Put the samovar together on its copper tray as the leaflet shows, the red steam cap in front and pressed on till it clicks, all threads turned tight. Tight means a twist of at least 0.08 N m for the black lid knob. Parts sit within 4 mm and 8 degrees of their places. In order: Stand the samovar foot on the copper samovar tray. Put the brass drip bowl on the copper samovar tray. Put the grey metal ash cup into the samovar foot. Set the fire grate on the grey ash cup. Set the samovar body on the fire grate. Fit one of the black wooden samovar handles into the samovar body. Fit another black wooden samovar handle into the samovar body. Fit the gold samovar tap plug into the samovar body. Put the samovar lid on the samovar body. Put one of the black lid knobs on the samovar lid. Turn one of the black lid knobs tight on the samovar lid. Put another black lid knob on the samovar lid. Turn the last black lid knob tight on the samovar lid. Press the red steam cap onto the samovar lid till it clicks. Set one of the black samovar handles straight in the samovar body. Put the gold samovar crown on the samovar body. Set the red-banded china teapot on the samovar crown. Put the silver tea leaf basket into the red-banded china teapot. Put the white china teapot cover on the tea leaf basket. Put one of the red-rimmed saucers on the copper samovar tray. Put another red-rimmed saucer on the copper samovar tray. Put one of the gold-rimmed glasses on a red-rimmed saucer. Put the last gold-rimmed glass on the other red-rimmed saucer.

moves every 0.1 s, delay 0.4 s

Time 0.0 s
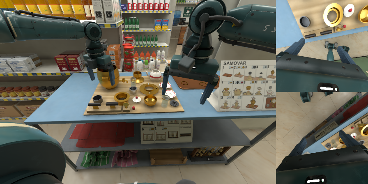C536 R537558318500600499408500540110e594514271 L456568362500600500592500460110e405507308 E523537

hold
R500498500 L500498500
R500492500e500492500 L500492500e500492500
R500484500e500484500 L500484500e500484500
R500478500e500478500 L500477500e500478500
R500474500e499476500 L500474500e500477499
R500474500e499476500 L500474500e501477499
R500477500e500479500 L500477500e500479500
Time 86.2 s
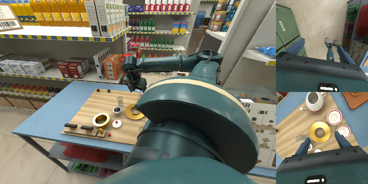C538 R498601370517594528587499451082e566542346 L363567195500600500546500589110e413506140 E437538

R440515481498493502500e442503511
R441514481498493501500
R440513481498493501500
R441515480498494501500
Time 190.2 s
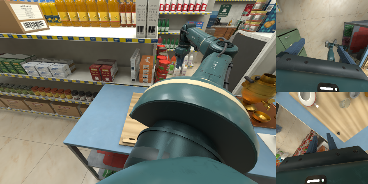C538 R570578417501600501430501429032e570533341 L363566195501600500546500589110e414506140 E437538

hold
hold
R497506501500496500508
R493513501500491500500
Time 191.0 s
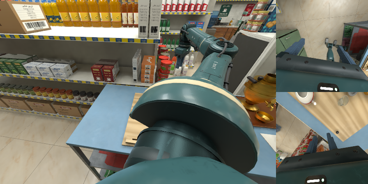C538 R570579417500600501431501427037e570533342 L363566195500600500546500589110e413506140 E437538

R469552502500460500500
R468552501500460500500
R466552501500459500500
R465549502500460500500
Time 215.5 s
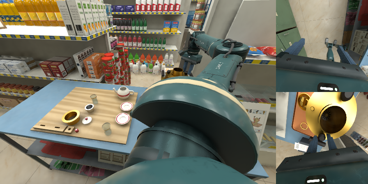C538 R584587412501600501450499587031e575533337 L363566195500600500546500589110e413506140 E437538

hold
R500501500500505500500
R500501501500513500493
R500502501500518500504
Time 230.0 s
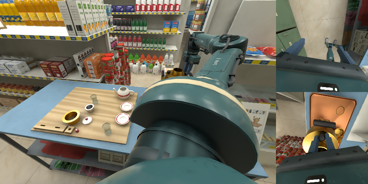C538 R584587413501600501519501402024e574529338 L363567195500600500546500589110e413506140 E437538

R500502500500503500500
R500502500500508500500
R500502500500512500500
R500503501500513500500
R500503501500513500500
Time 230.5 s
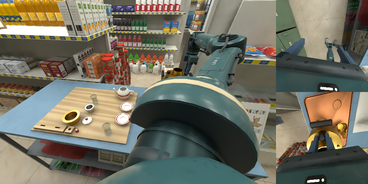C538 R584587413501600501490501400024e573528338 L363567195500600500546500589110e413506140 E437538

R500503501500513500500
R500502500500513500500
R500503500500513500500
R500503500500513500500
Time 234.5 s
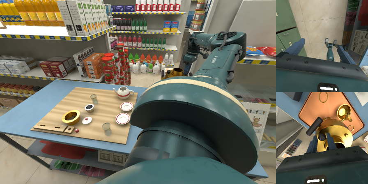C538 R584587413501600501429501429031e572526338 L363566195500600500546500589110e413506140 E437538

R490467494500490500500
R478471488500484500500
R462487479499480500500
R452504473499478500500e517489475
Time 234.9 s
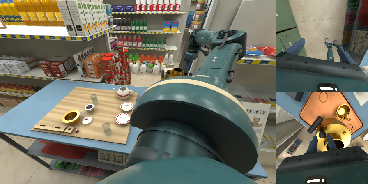C538 R584584413501600501429501429031e572525338 L363566195500600500546500589110e413506140 E437538

R450516471500478501500
R450524472500478501500
R451528472499478501500
R451529472499477500500
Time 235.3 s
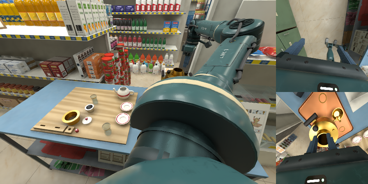C538 R575572408501600501445501416031e574517332 L363566195500600500546500589110e413506140 E437538

R452529473499477500500
R451530472499477501500e499508506
R452529473500477501500
R452528473500478500500
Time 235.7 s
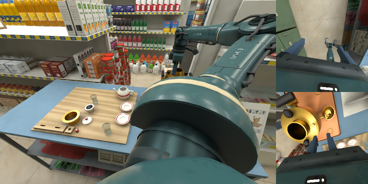C538 R554581396500600501475501403031e579515326 L363566195500600500546500589110e413506140 E437538

R451528473500478500500
R451527474499478500500
R450525474499477500500
R448523474500477501500e479526527
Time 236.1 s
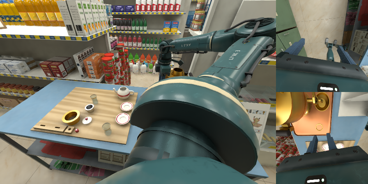C538 R533593384500600500508500400031e579518328 L363566195500600500546500589110e413506140 E437538

R447520476500478501500
R446518477500478500500
R445516477500478500500
R443513478500477500500
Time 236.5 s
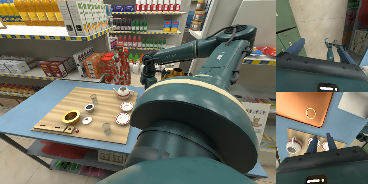C538 R513605373501600500540499409031e572523337 L363566195500600500546500589110e413506140 E437538

R442510479500477500500
R442508481500478500500
R442506481500478501500
R442504482500478501500
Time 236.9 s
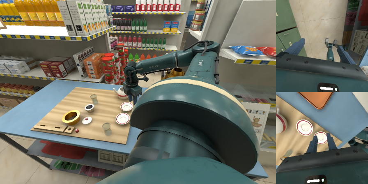C538 R490613363501600500568499426031e560536349 L363567195500600500546500589110e413506140 E437538

R441504482500478500500
R440504482500478500500
R440505482500477500500
R441507482501477500500e441511490
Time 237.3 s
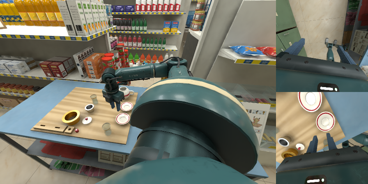C538 R468616356501600499586499449031e539554357 L363567195500600500546500589110e413506140 E437538

R442510482501478501500
R444516483500478501500
R451524485500479500500
R461529489500481500500
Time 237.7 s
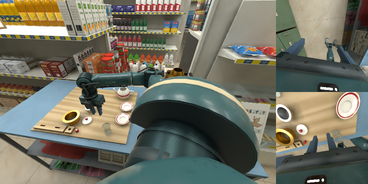C538 R440618347501600499599499485031e514566356 L363567195500600500546500589110e413506140 E437538

R475531493500485501500
R487528497500489501500
R495521500501493501500
R499513500501496501500
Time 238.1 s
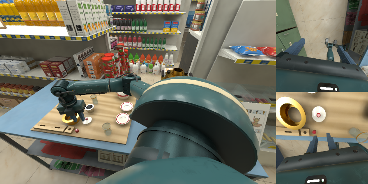C538 R417625341502600500599498517031e490569349 L363566195500600500546500589110e413506140 E437538

hold
hold
hold
hold
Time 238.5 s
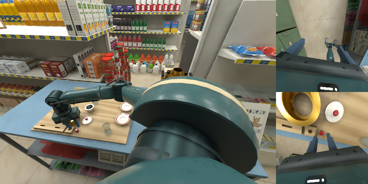C538 R409636338501600500594499534031e483572343 L363566195500600500546500589110e413506140 E437538

hold
R499504500499500500500
R499508499
R499510499
R500511500
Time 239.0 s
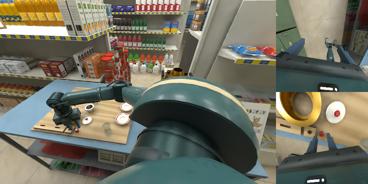C538 R410637338501600501594499535031e483573343 L363566195500600500546500589110e413506140 E437538

R500511500
R500511500500499501500
R500510500500500501503
R500511500500500499479
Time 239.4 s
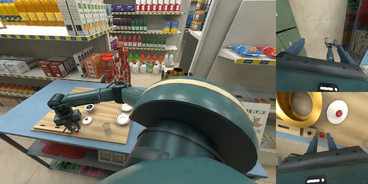C538 R409640338501600500594499535031e483574342 L363566195500600500546500589110e413506140 E437538

hold
hold
R504511501500500498500
hold
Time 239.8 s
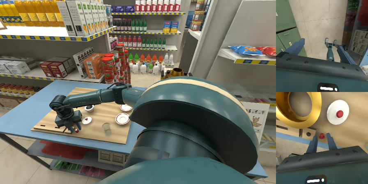C538 R409642339499600500594501535032e483575342 L363566195500600500546500589110e413506140 E437538

hold
hold
R507506502500500497495
R507498502500500497504
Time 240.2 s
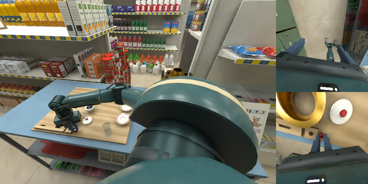C538 R407642338498600500593502536013e482575342 L363567195500600500546500589110e413506140 E437538

R509486503500501498509
R509473504500502499500
R507477503
hold
hold
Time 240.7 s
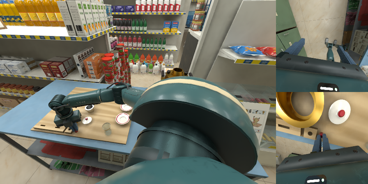C538 R409641338499600499593501536007e483575342 L363566195500600500546500589110e413506140 E437538

R499500500500496500524
R498499500500491500500
R497499499500482500500
R496500498500474500500
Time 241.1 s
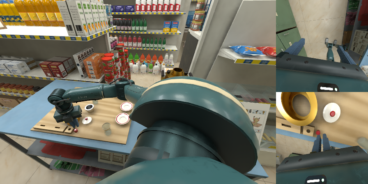C538 R412633339500600500594500534008e486572345 L363566195500600500546500589110e413506140 E437538

R494501498500466500500
R494502498500462500500
R495504499501462500500
R497506499501464500500
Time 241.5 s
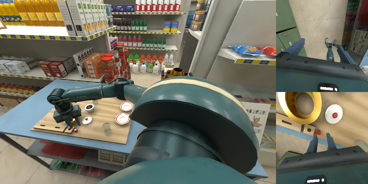C538 R411633339500600499588500547032e485571345 L363566195500600500546500589110e413506140 E437538

R498505499500470500500
R499504499500476500500
R499503500500484500500
R500502500500491500500
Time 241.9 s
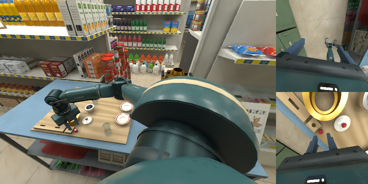C538 R409634338500600500553500585032e483570344 L363566195500600500546500589110e413506140 E437538

R500501500500496500500
hold
R500500501
hold
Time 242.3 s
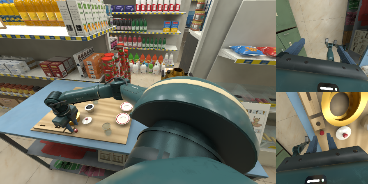C538 R408636338500600500520500598032e482570343 L363566195500600500546500589110e413506140 E437538

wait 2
R500504500
R500508501
R500512500
R500513500
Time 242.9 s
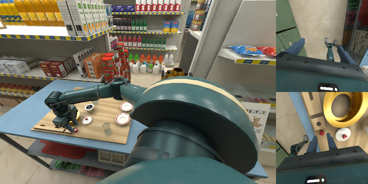C538 R408636338500600500516500599032e482570343 L363566195500600500546500589110e413506140 E437538

R500513499
R500513500
R499509500
R499506500500500500477
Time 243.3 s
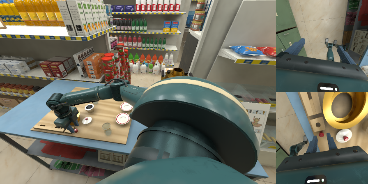C538 R408640338500600500516500599032e481571343 L363566195500600500546500589110e413506140 E437538

hold
hold
hold
hold
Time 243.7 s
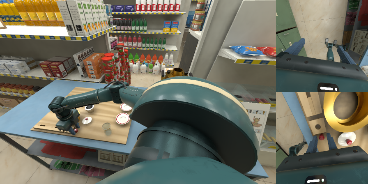C538 R408644338500600500516500599032e481573341 L363566195500600500546500589110e413506140 E437538

hold
R500499500
R500494500
R502487501
R510478504500504500500
R520470508500508500500
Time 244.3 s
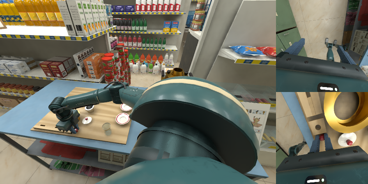C538 R408645338500600500516500599017e481573341 L363566195500600500546500589110e413506140 E437538

R534468514500510500500
R547470519499512500500
R555474522499513500500
R558478523499513499500
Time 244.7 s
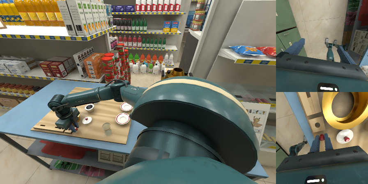C538 R410639339500600500518500598017e483571344 L363567195500600500546500589110e414506140 E437538

R558480523500513499500
R559481523500514499500
R559481523500514499500
R559482523499514499500
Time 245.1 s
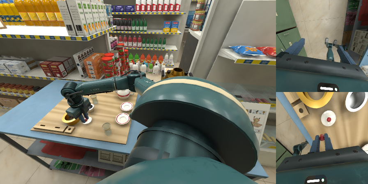C538 R427627346499600500534500594017e502565354 L363566195500600500546500589110e413506140 E437538

R559482524499514499500
R558482523499513500500
R558481523500513500500
R559481524500513499500
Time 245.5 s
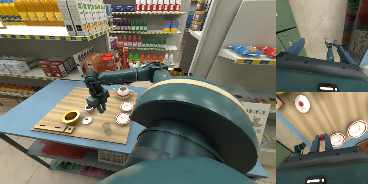C538 R452618355500600500552500585017e526557358 L363566195500600500546500589110e413506140 E437538

R558481524500513499500
R557481523500513500500
R559481523500514500500e538476472
R558481523500514500500e533482472
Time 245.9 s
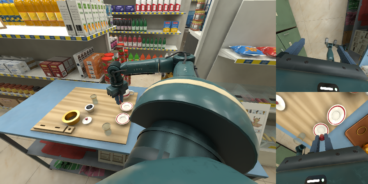C538 R473611364500600500566500575017e550545354 L363566195500600500546500589110e413506140 E437538

R558481524500513499500
R558482523500513499500
R558481523500513500500
R558480524500513500500
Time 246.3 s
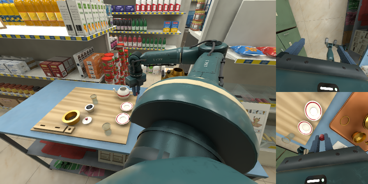C538 R501602375500600500581500559017e568533344 L363566195500600500546500589110e413506140 E437538

R557481523500513499500e511495485
R557483523500513499500
R556484523500513500500
R555485522500513500500
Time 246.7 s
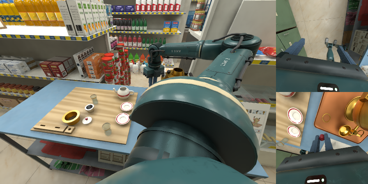C538 R526594385500600500591500542017e578526332 L363567195500600500546500589110e413506140 E437538

R545489518500510500500
R535494514500508499500
R524499510500506499500
R514503506
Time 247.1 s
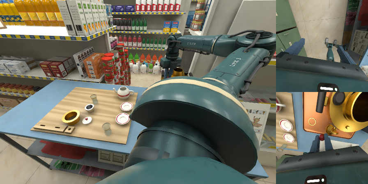C538 R550586394500600500597500523017e582524327 L363566195500600500546500589110e413506140 E437538

R506503503501501499500
hold
hold
hold
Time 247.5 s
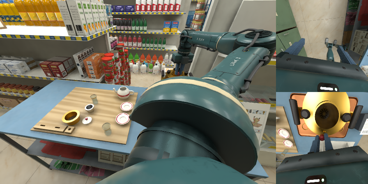C538 R566583400500600499599500511017e581524328 L363566195500600500546500589110e413506140 E437538

hold
R499501500
R499503501
R499505501499500501500
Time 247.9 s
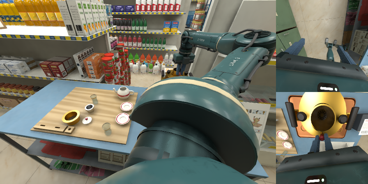C538 R567584401501600500600499510017e581524328 L363566195500600500546500589110e413506140 E437538

R499506501
R500506500
R500506500e501504500
R500505500e501504500
R500505500e501503499
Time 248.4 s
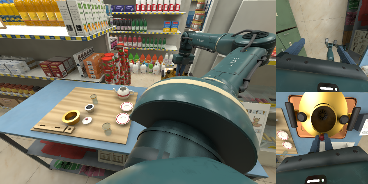C538 R567585402500600499600500510017e581525328 L363566195500600500546500589110e413506140 E437538

R500505500
R500506500
R500505500
R500503500
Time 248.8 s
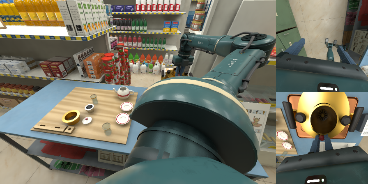C538 R567587402500600499600500510017e581526329 L363566195500600500546500589110e413506140 E437538

R500503501
R500504501
R500505501
R500507501
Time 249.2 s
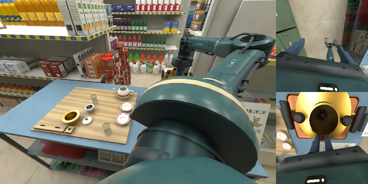C538 R567589401500600499600500510017e581526329 L363566195500600500546500589110e413506140 E437538

R500506501
R500503501
R500501501
hold
